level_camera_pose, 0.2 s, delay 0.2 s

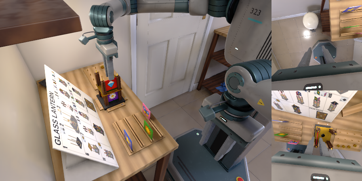R -122 440 605, 0 100 0, -50 0 87, 22. L 224 452 251, 0 100 0, -50 0 86, 46. Base. Camera 630, 0 66 75, 100 1 0
R470610401500600500450500587022 L556613313500600500450500586046 B500500500

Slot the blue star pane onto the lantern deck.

R474604390500600500477500597022
